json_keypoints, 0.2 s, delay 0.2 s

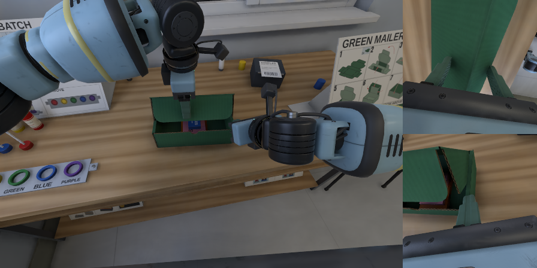R 531 -128 847, 75 18 -63, 23 -97 -1, 0. L 562 15 905, 13 0 -99, -99 -1 -13, 69. Base. Camera 216 -4 1206, 62 -4 -79, -6 -100 0
{"right": {"points": [440.5, -149.3, 922.7, 528.4, -117.9, 846.7, 533.0, -137.3, 846.6]}, "left": {"points": [545.7, 14.7, 1024.2, 517.3, 14.4, 899.3, 605.9, 15.2, 911.2]}, "base": [0.0, 0.0, 0.000]}

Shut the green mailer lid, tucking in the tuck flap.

{"right": {"points": [442.1, -149.8, 913.2, 528.5, -119.3, 835.0, 533.0, -138.8, 834.9]}, "left": {"points": [535.9, 13.6, 994.0, 522.6, 14.2, 867.5, 604.7, 14.8, 887.0]}, "base": [0.1, -0.1, 0.000]}
